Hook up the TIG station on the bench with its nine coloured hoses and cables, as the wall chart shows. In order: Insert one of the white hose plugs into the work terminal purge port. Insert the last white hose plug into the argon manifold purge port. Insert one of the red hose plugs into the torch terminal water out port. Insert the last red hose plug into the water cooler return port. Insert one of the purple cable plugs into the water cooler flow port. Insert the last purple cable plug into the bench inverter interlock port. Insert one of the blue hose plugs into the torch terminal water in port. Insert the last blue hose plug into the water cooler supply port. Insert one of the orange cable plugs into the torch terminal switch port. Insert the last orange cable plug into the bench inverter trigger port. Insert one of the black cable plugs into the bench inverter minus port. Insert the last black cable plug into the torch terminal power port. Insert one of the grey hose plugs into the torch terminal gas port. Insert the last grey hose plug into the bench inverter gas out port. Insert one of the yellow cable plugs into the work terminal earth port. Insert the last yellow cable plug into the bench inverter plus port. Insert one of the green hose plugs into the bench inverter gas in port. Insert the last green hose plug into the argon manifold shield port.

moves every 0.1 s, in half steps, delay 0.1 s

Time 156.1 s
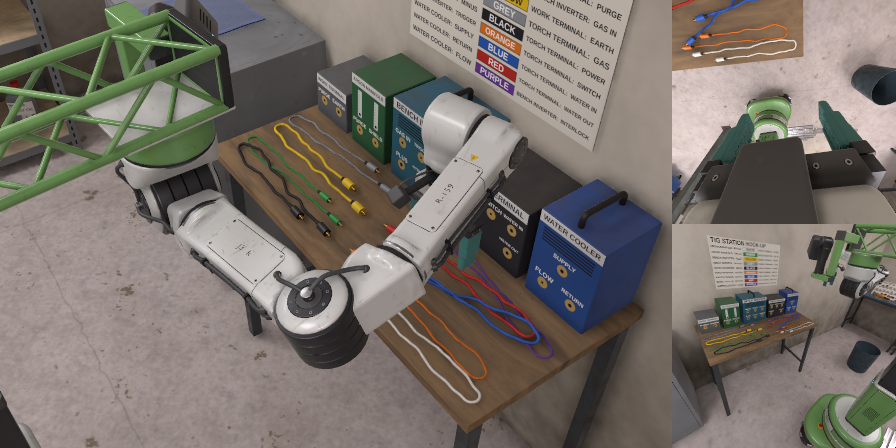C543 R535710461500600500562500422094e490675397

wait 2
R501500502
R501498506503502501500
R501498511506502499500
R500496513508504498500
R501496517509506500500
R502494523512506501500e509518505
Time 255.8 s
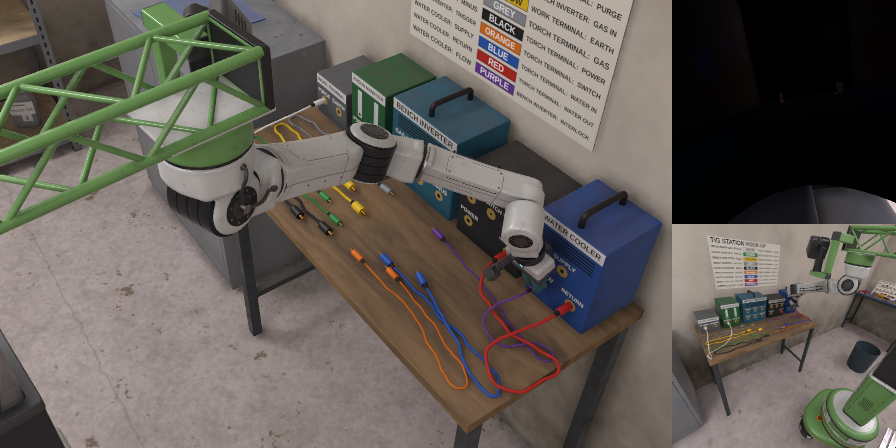C543 R600802523530593520555500417013e508717532

R500500500500500500514
R500500500500500500508
hold
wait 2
R499498498
R491490495
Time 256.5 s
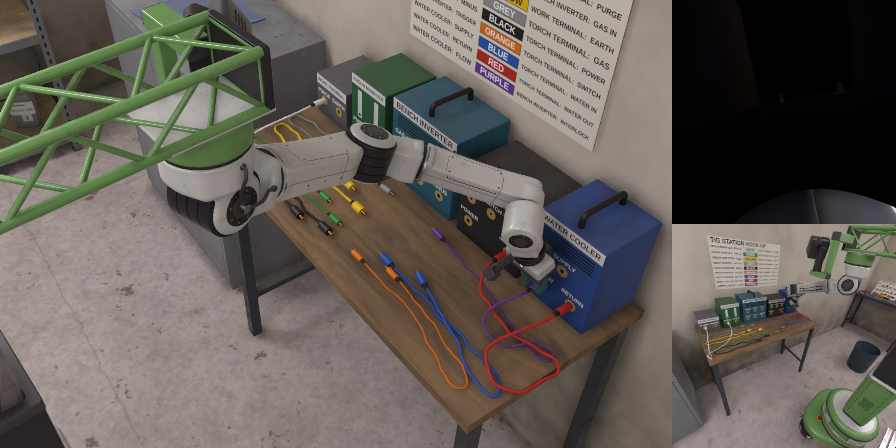C543 R600802523530593520555500417021e508717532

R475468489500496500500
R455456492500486500500
R434464509500468500500
R424482531497452499500e457484540
R431492552497444499500e460492532
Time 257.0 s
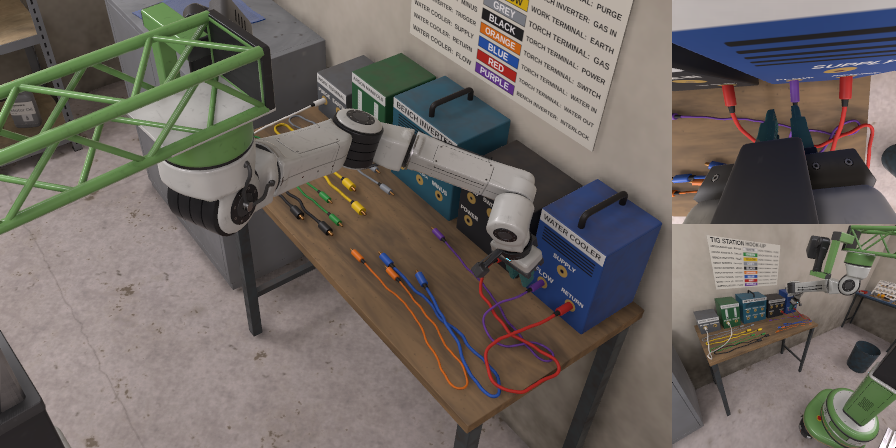C543 R589795523527593524568499426021e502714538

R442498564500444500500e464502523
R448502573500444500500e469506519
R450500574499442498500e468506517
R452500577499442498500e472504515
R451500575500444500500e473506513
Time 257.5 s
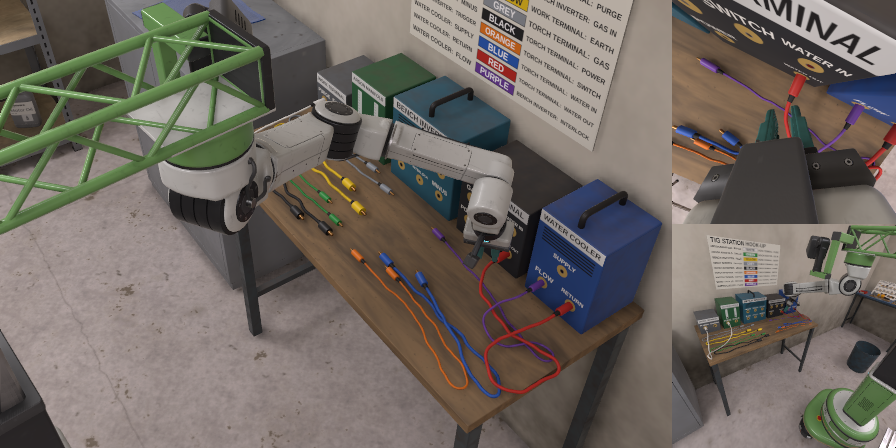C543 R574794541514593533595497470021e492714545

R451498575500444500500e475504512
R451498575499444498500e476504511
R451500575499444498500e478502510
R451504575502446499500e479506507
R448512579502448499500e481508507
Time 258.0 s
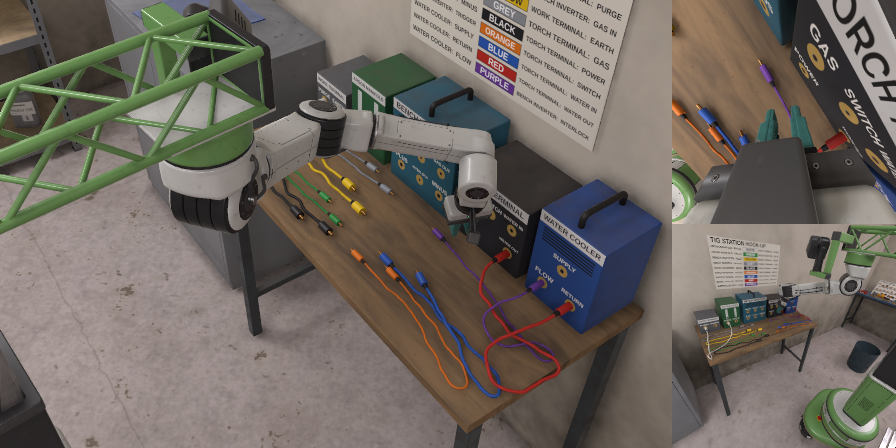C543 R561795561496593535598496521021e485715548

R451522575500458500500e484512503
R465530558500476500500e487514500
R479528536e490512498
R490516516
hold
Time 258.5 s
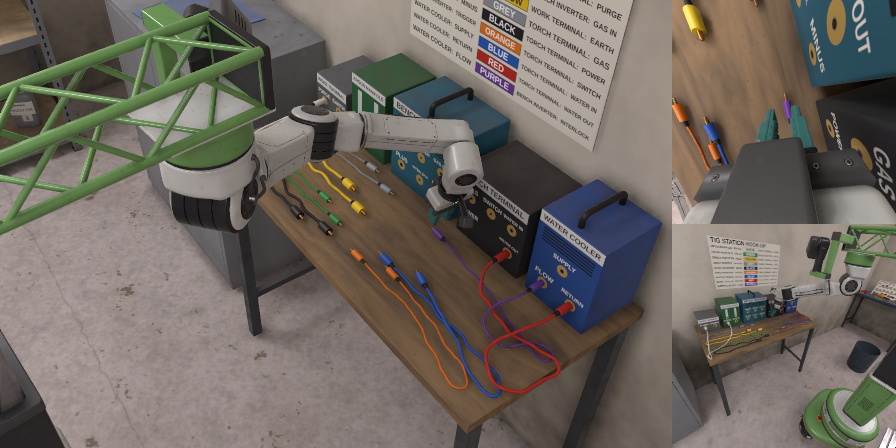C543 R552800576488593534589495545021e482718549

hold
hold
R508526498499496503503
R514552498496494506500
R512554497496494506500
R504540498
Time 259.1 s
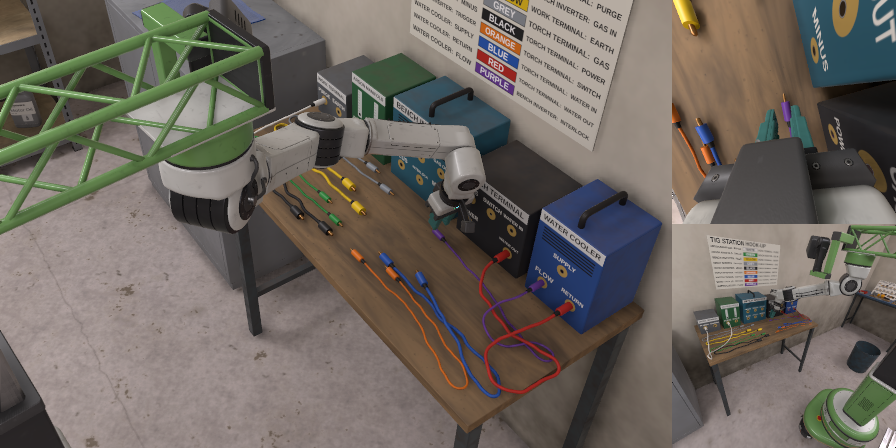C543 R554806576485593532588498547021e486721545

R502532499501500502503
R502528499500500500495
R500516500500500500500
hold
R500500500500500500505
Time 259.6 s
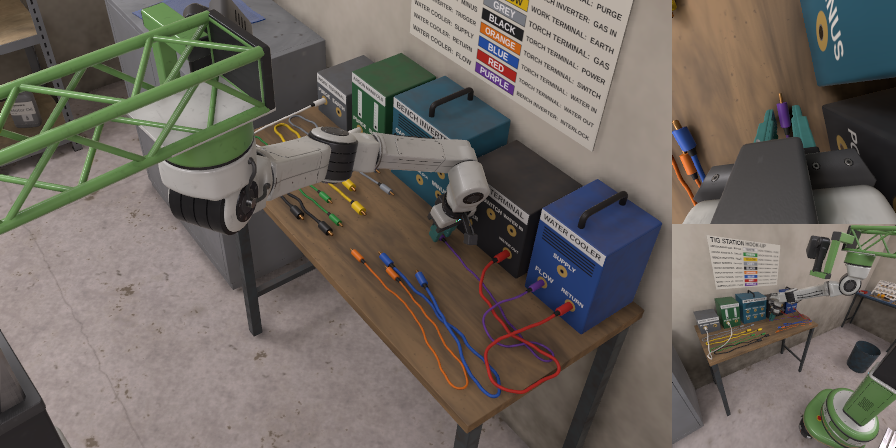C543 R554815576483593531587500549024e491725541

R500500500500500500480
hold
hold
hold
hold
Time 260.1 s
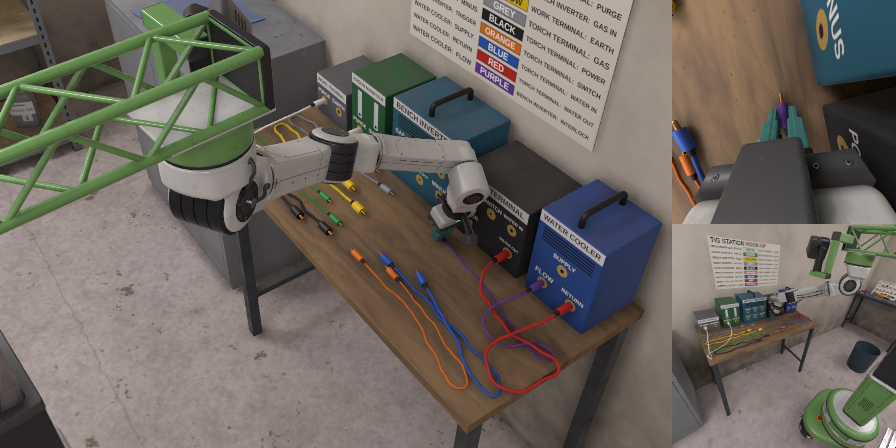C543 R554815576483593531588500548014e491725541

hold
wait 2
R494468501500508500500
R486438502500518500500e453466542
R472424506500534500500e430456554
R461430507500548500500e412458554
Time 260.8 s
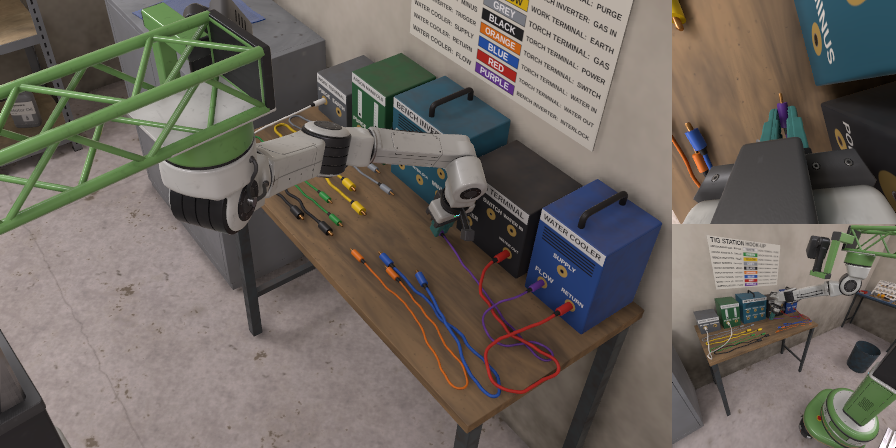C543 R553811576484593532589500545013e486722545

R453438513500554500500e405462548
R450448521498556501500e406464539
R449462532498556501500e410468530
R449474541500556500500
R448484550500556500500
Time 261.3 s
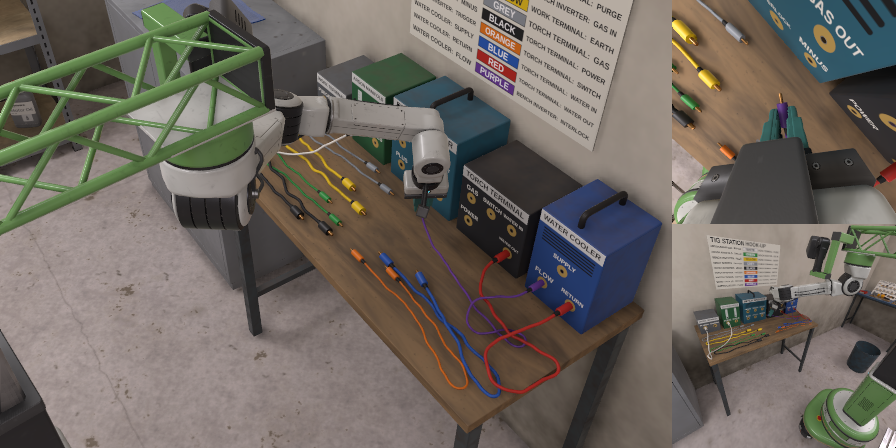C543 R541794581502593536600500496013e462712557

R448492555500556500500
R450498558500556500500e427488503
R456504558500556500500
R470514554500556500500
R488528545500556500500
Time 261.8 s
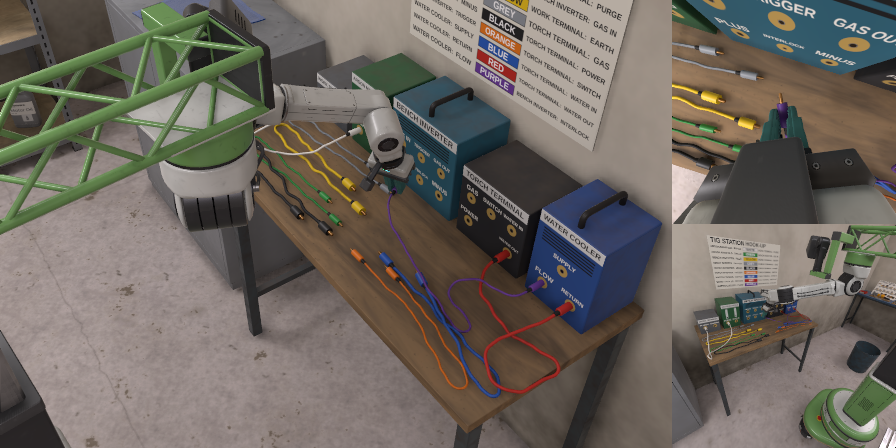C543 R529792594517593531588500452013e442709558

R517540541502552499500
R540548534502544499500
R549536530502528499500
R543518526502514499500
R526506514
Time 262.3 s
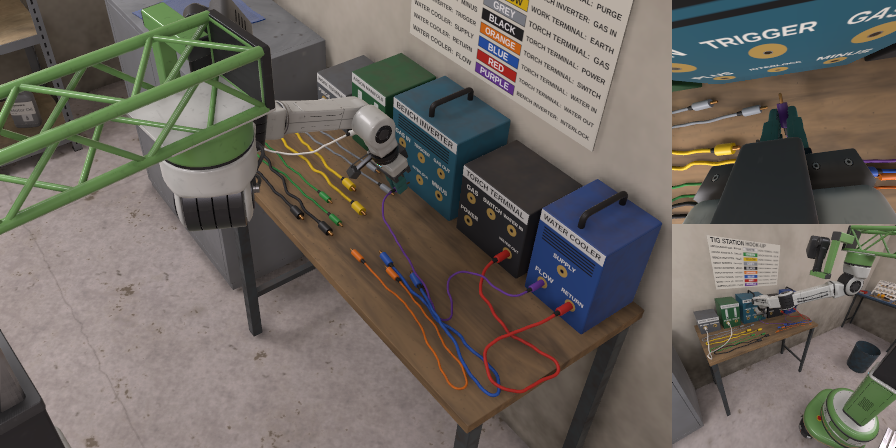C543 R532802605529594520558499419013e448719555

hold
R500498500
hold
R500498500
hold
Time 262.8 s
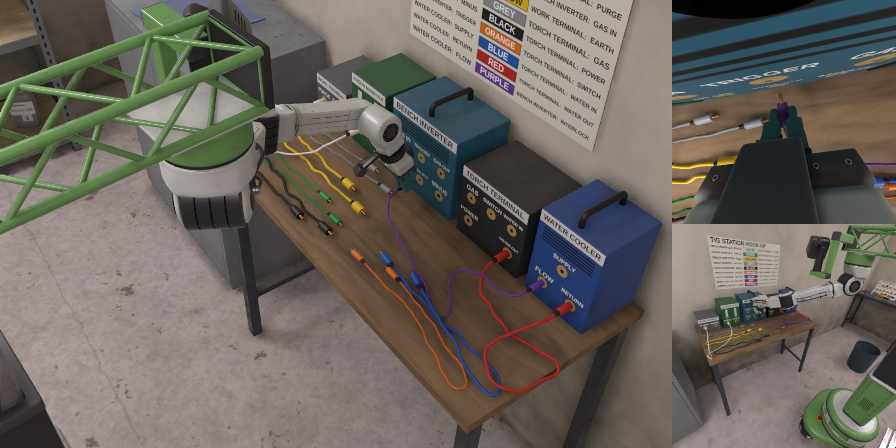C543 R536803608530593520555500417013e453720555

hold
hold
R502498499
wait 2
R498500501
hold
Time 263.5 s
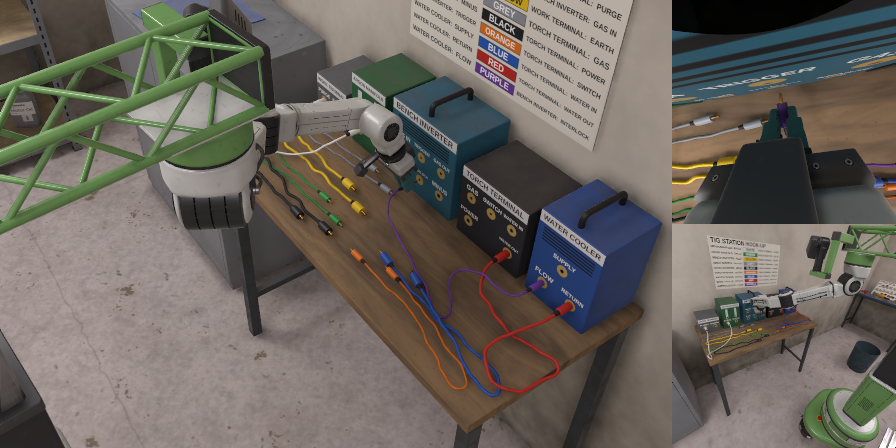C543 R537803608530593520555500417013e453720555

hold
hold
R503500503
R507500506
R512500508
R512500508
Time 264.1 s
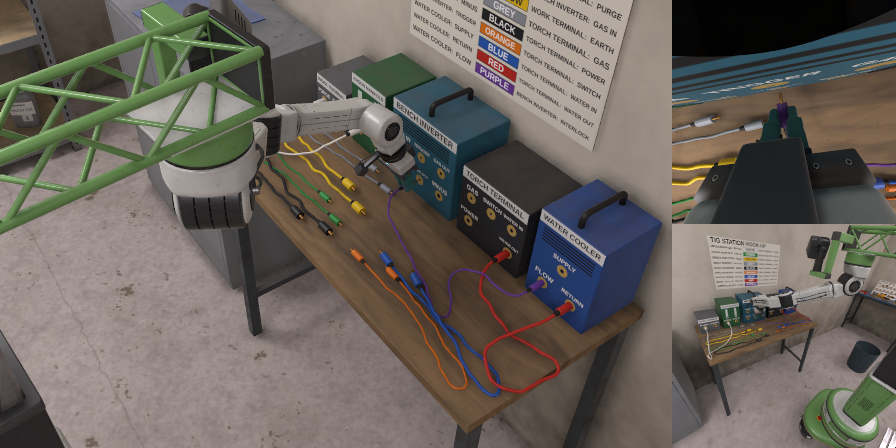C543 R537803608530593520555500417013e454720555

R515500509
R514500511
R518500511
R517500512
R516498510
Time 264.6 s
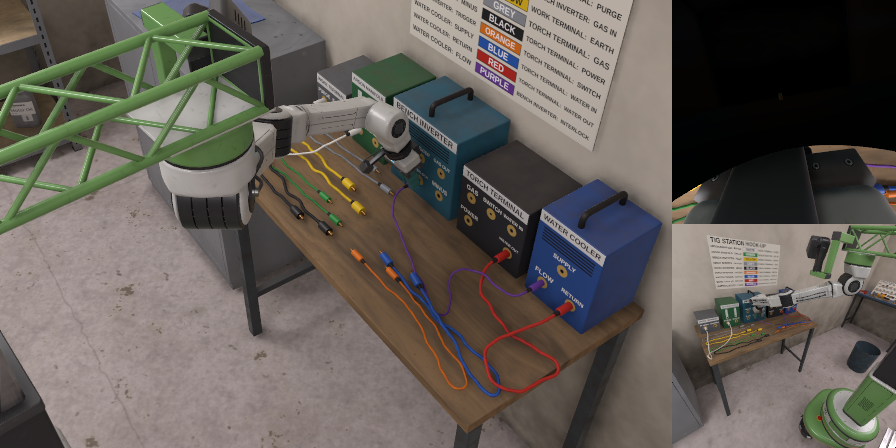C543 R540803611529594519555500417013e460721554

hold
hold
R503500501e498494505
R497500499
R497498497
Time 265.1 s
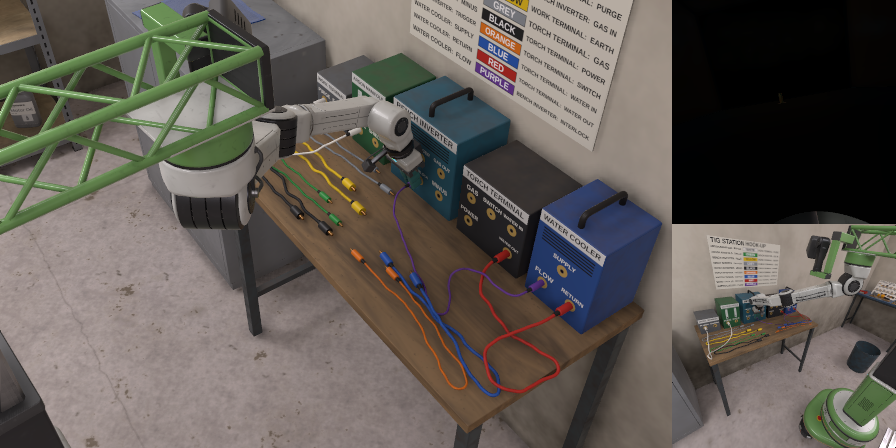C543 R541803611529594519555500417013e462720554

R497498497500500500500
hold
hold
R500498500500500500500
hold
hold
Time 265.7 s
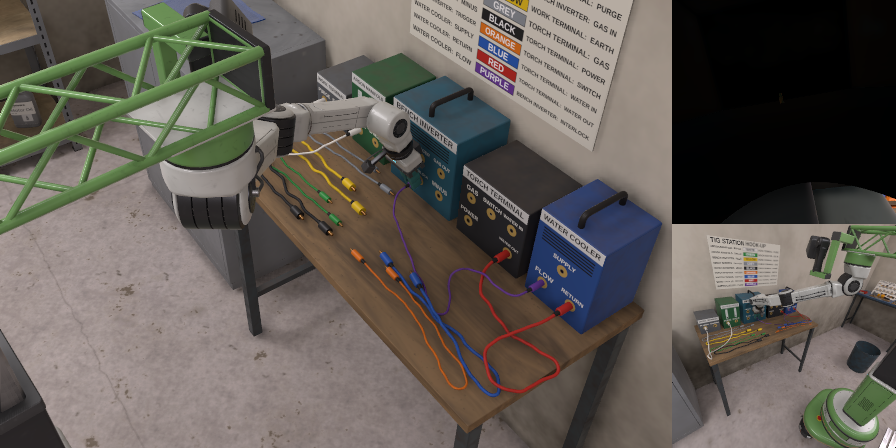C543 R541803611530593520555500417013e461720554

hold
R497498499500500500515
R497498499500500500508
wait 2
R500498500
hold
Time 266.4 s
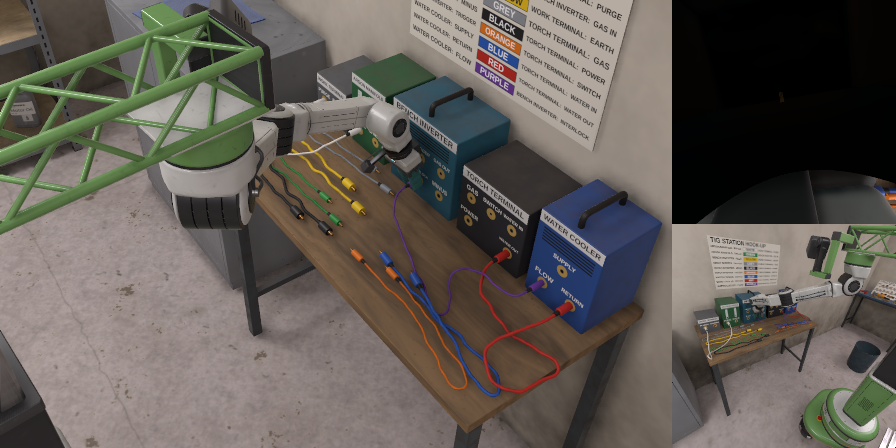C543 R541803611530593520556500417025e460720554

hold
hold
R493490494
R480468485500498500500
R466448469500488500503
R455440450500472500500
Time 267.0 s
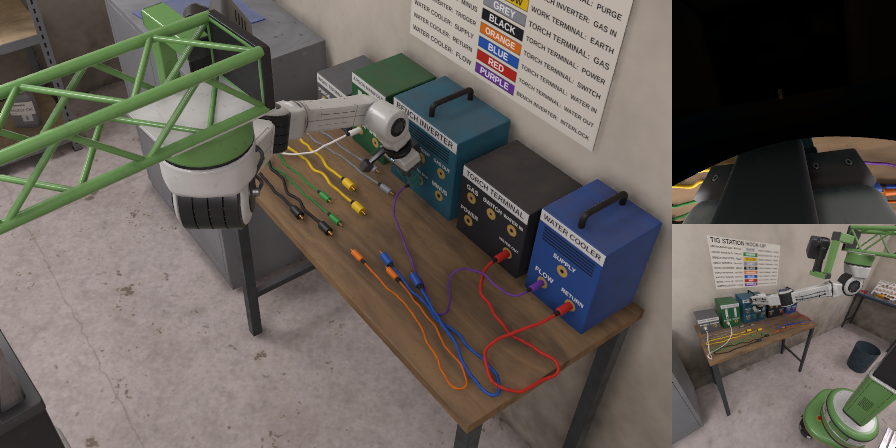C543 R539800610530593520556500417021e457718555

R453446436500456500500e427436518
R458460424498448501500
R470478415498444501500
R478490409498442501500
R479496406498442501500
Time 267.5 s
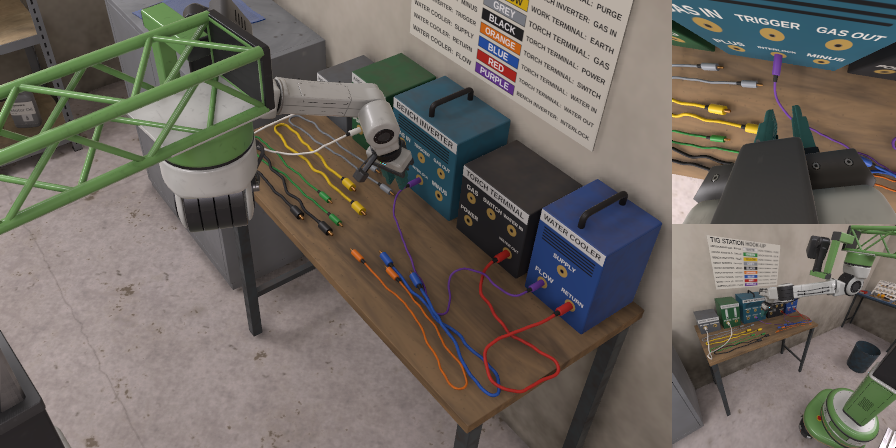C543 R529789595522593529580500440024e441705559

R482498405498442501500
R484502404498442501500e526512499
R484510408499444503500e534518497
R484522417501444502500
R489542433500444500500
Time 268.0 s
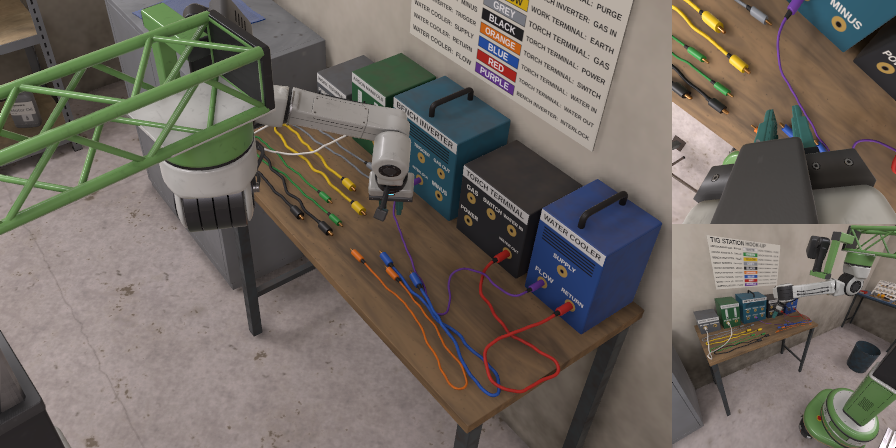C543 R524789568503593536600500493024e445707559

R492554449498450501500
R492550468499462503500
R495536480501474502500e519530489
R498520490e511512495
hold
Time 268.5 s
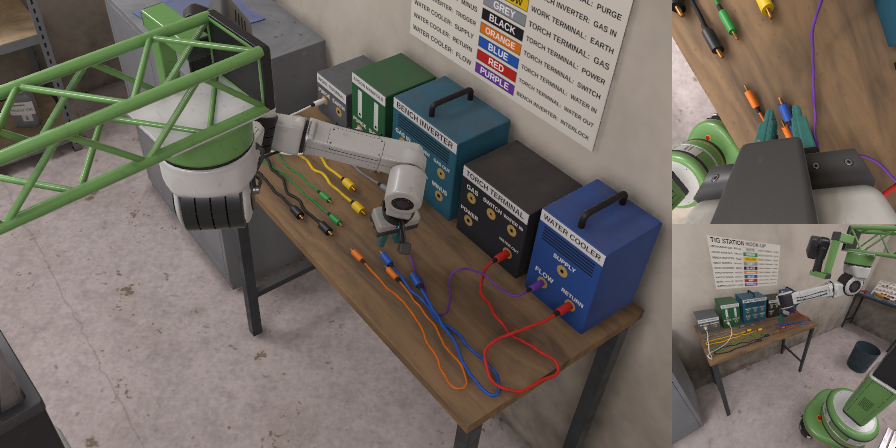C543 R521800557488593534595500532024e452720555

hold
hold
R500516500500490500504
R499532498500482500500
R498540496499480498500
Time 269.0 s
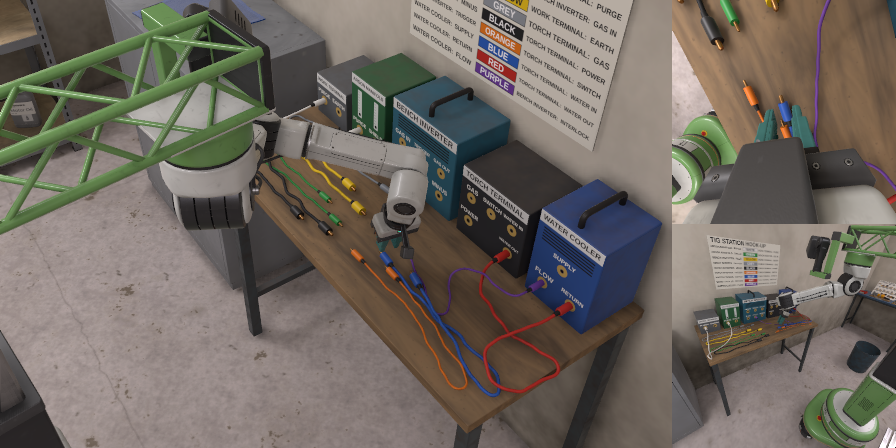C543 R521804556486593533593500538024e453721554

R498538496499482498500
R499534498
R502526499500496500497
R500522500e507506497
R499520498
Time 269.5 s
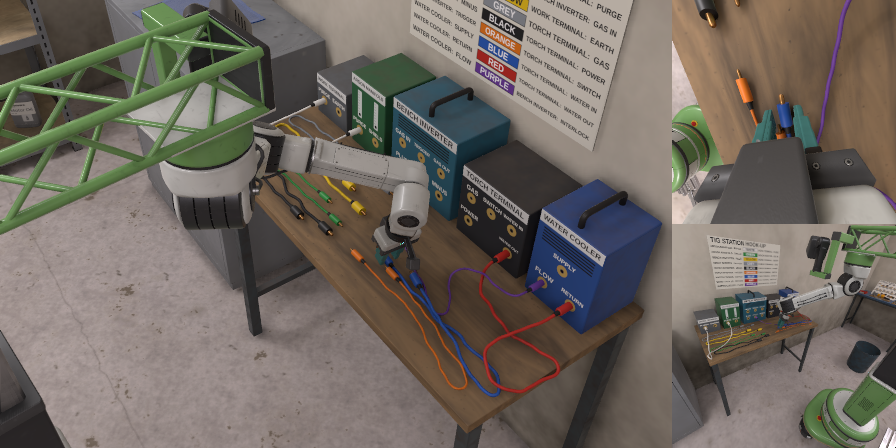C543 R521813556483594531588500547028e454728551

R500512500
hold
hold
R500498500500500500475
hold
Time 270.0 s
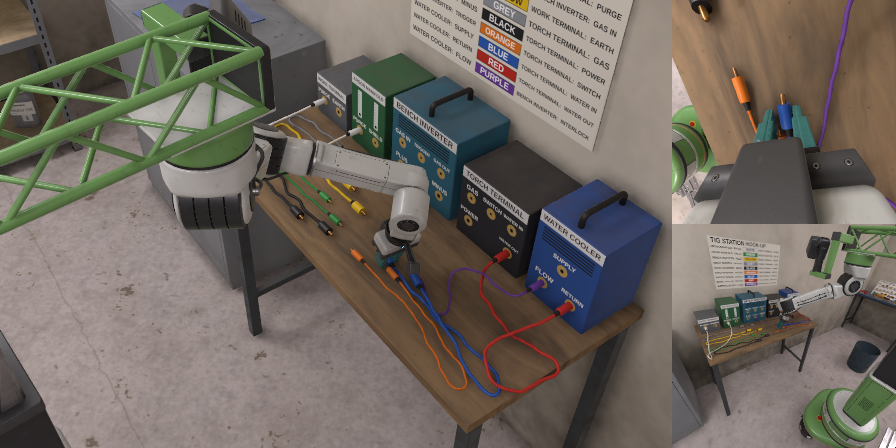C543 R521815555483593531588500547025e455729551

hold
hold
hold
hold
R504468498500506500500
R513438499500516500500
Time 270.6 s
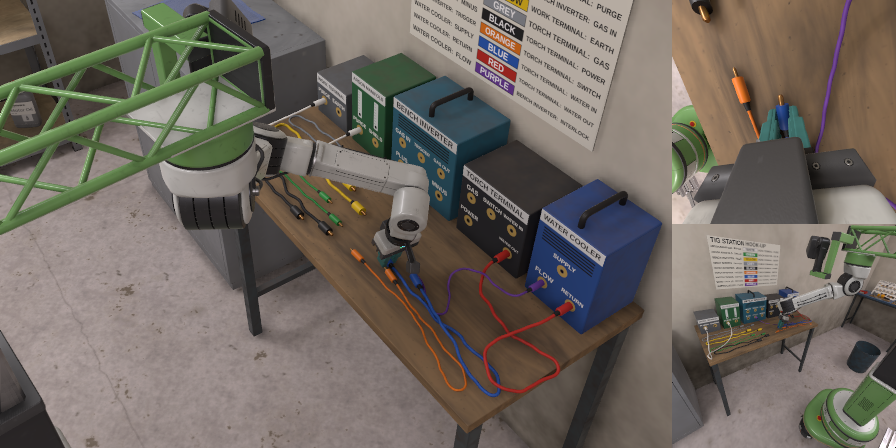C543 R521814555483593531588500547016e455729551

R522420496499532498500e500446524
R533418491500548500500
R541420488500554500500
R547428487500556500500
R553442486500556500500e521452512
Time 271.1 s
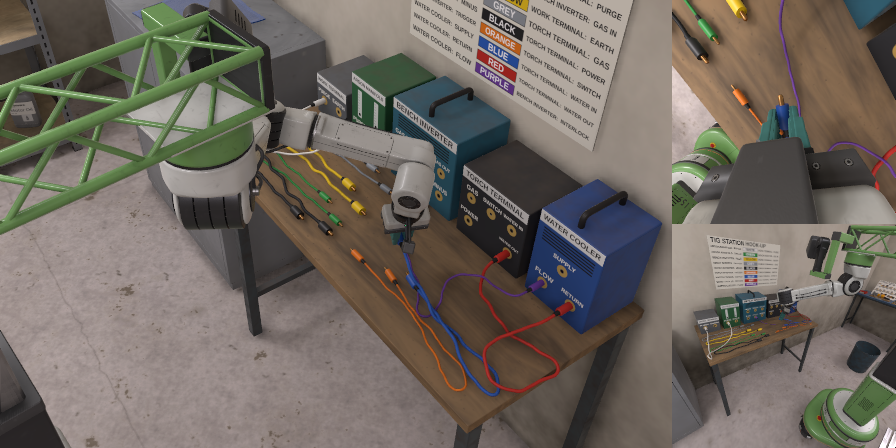C543 R529794554497594535599499512016e455716556

R560454481500554500500e530458508
R571470476500554500500e538472502
R579480475500556500500e543482498
R584490472500556500500e550484494
R588496470497554499500e553488491
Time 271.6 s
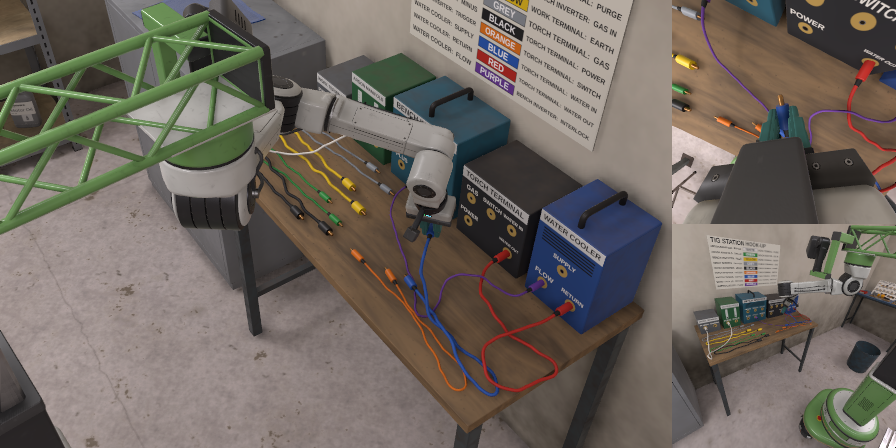C543 R548785548514593533592500461016e464707558

R590500470499554498500
R588500470500554500500
R588502477500552500500
R589502488499544498500
R573504501499528498500e548502480
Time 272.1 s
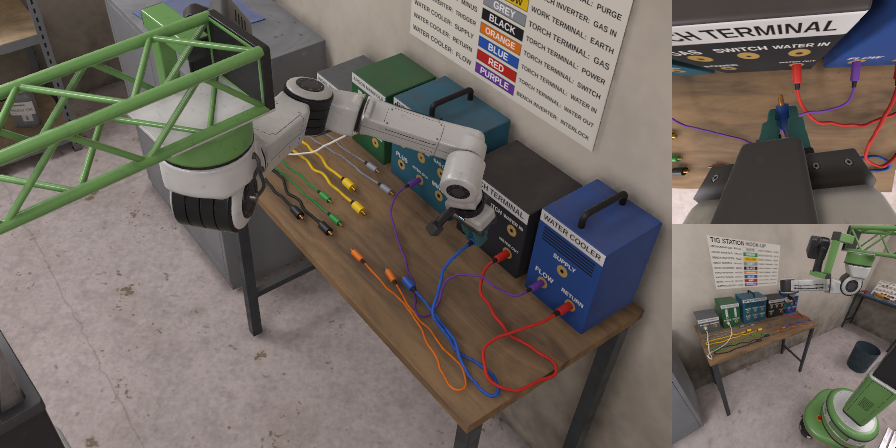C543 R571785541527594522563500423016e479706554

R552504511500514500500
R526502512
hold
hold
R500500500
hold
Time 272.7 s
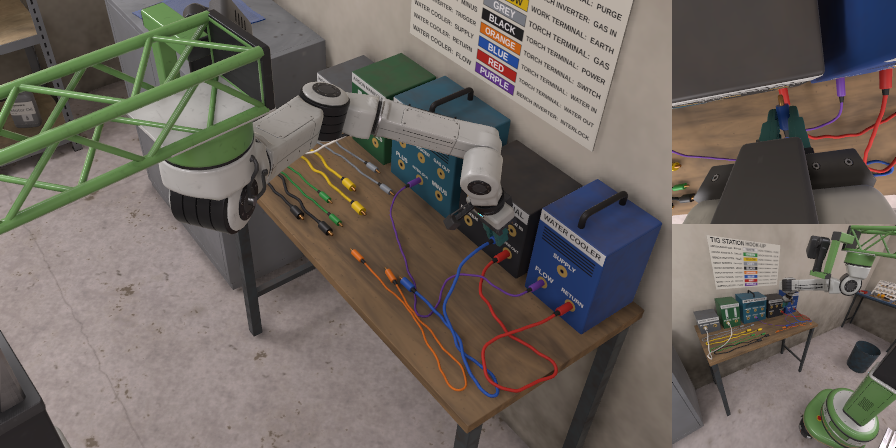C543 R581786543529594519555500417016e487706550

hold
hold
R503500503497502503500
R510502507494502507500
R512500508
R512500508
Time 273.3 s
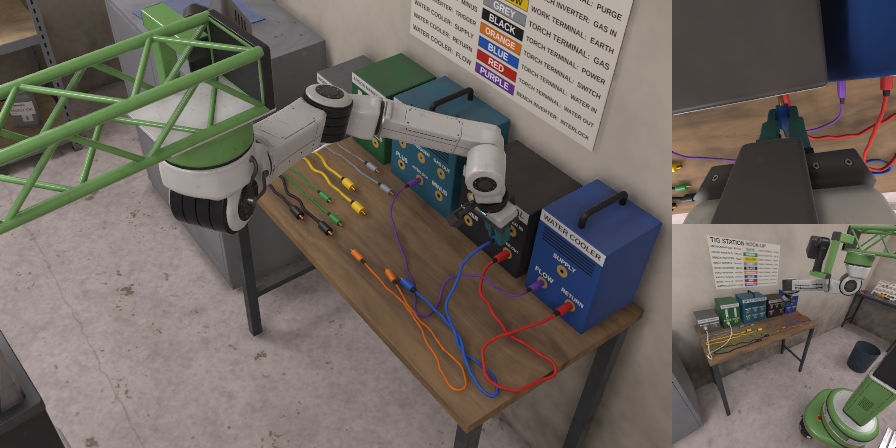C543 R582786544526595517555500416016e488707549

R513500509
R517498512
R519498513
R519498513
hold
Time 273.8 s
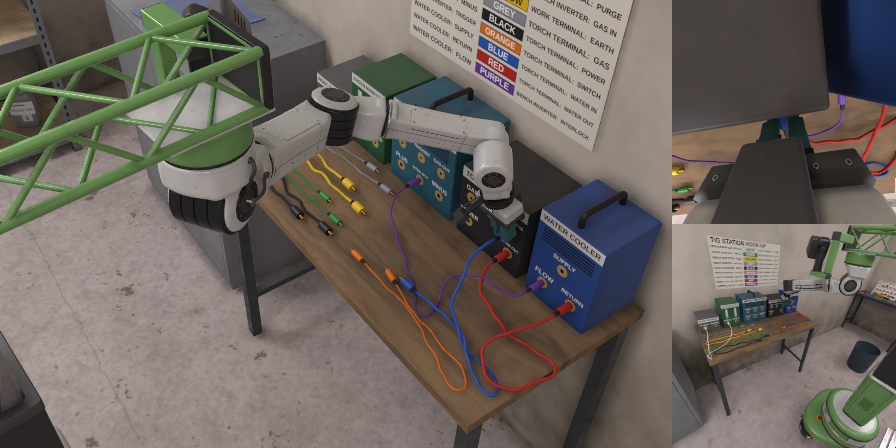C543 R585786546525595516555500416016e491708548

hold
hold
R503500503
R497500499
hold
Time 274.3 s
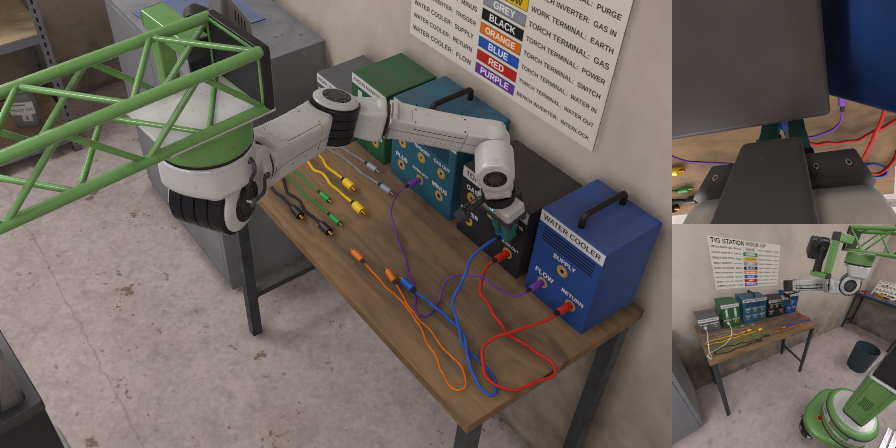C543 R585786546525595517555500416016e492708547

R497498499
hold
hold
R497498499500500500515
R497498499500500500509
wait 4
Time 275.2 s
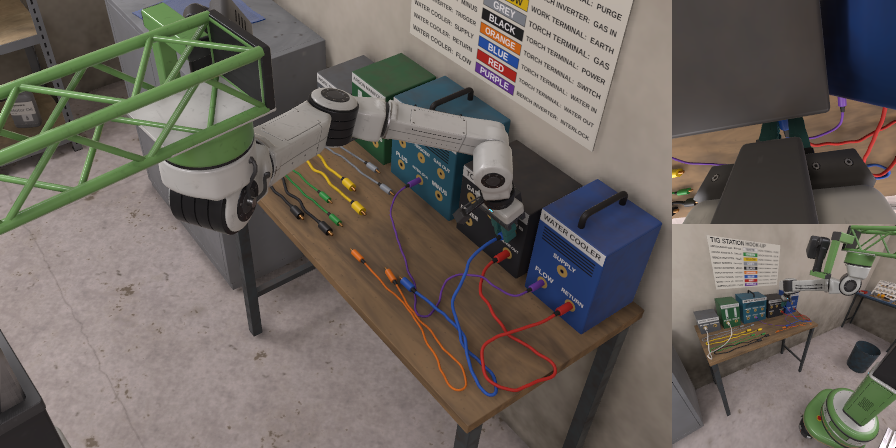C543 R585786546526595517555500416020e491708548

R491486495500498500500
R478464486500496500500e485472516
R459446479500486500500
R441440472500468500500
R427450472500454500503
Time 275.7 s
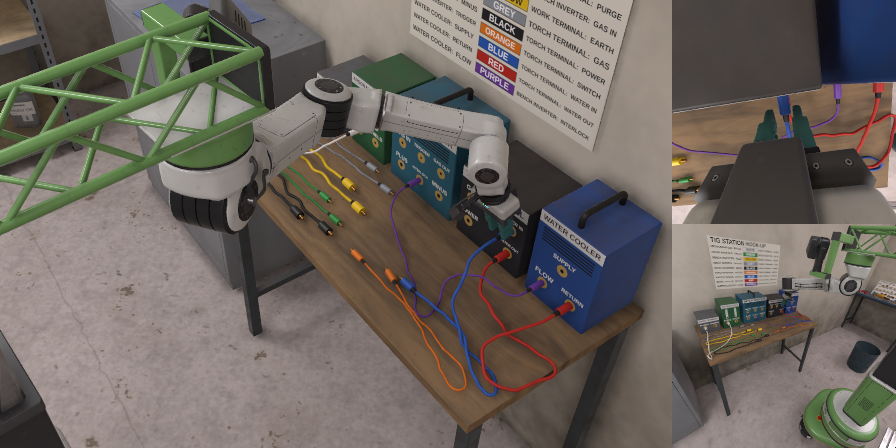C543 R581780543526595518559500419025e487703551

R423464476500446500500
R422478483502444499500e471484513
R419488487503444501496e473484513
R415496488501444502500
R415500488501444502500
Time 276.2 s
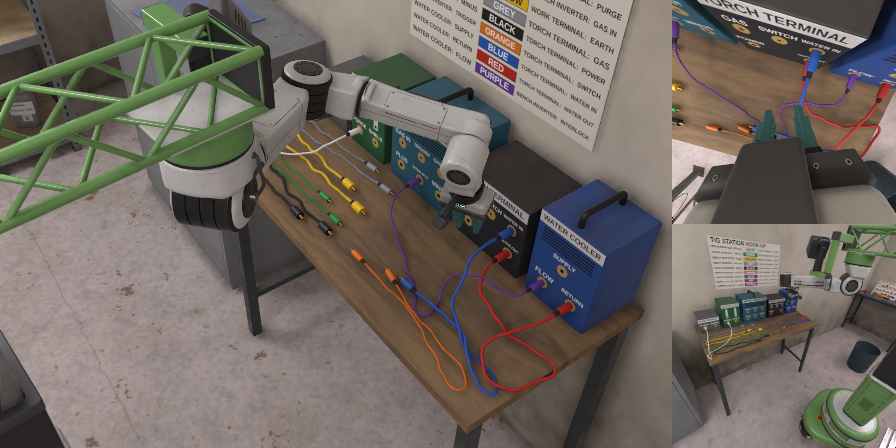C543 R563771538517594528586499450028e479697556

R421510490501444502506
R430520492501444502500e479522503
R441536492501444502500e488530499
R454548495503446501500e497542493
R467562495503446501500e503554488
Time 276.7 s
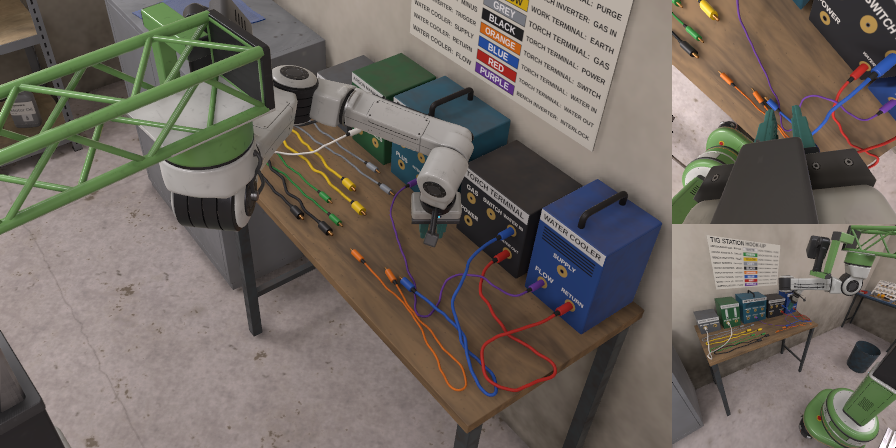C543 R541775535499594534600500503023e472702557

R476572496501444502500e509562481
R482578495501446502500e510562478
R485576496503448501500e509560476
R489566496503456501500e506550480
R492550497500468500500
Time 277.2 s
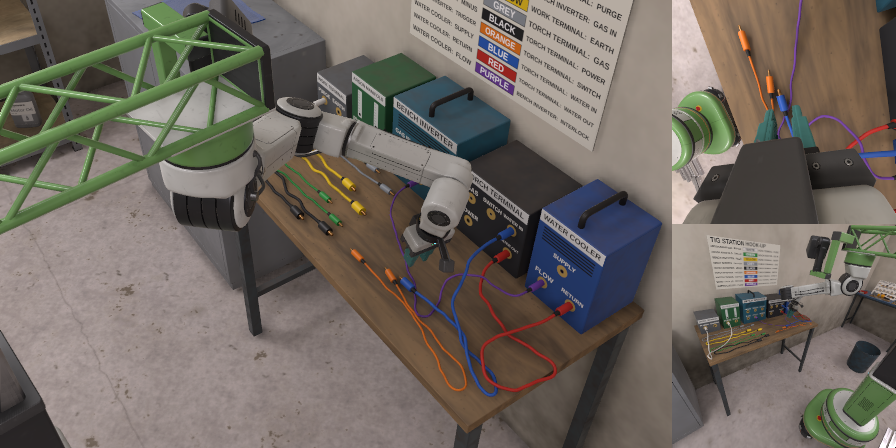C543 R535794534482593531586500551024e474717552

R495530498500482500500
R497510499500492500500
hold
hold
hold
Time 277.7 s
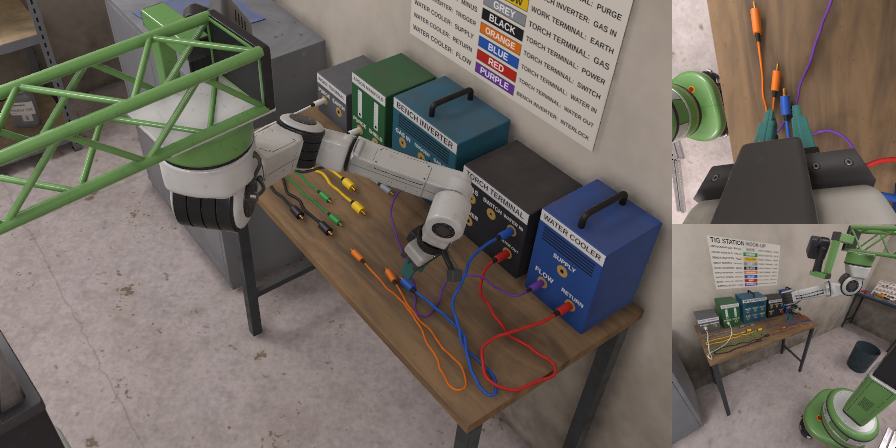C543 R534801534477593527577500564024e474723549

R496524506500510500500
R493548510500518500500
R494550507500516500500
R498538501
R500530500e502508495
